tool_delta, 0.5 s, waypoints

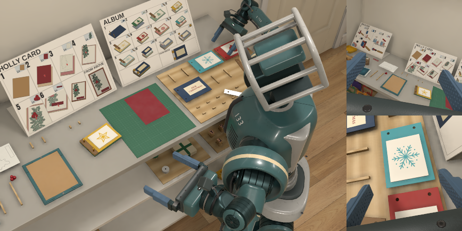R 231 1395 1639, -54 75 -38, -59 -1 81, 99. L -15 961 655, -82 7 57, 57 -1 82, 110. Base. Camera 2287, 1 75 66, 100 -1 0

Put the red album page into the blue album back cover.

R465506471499498501500 L500500500 B500500500
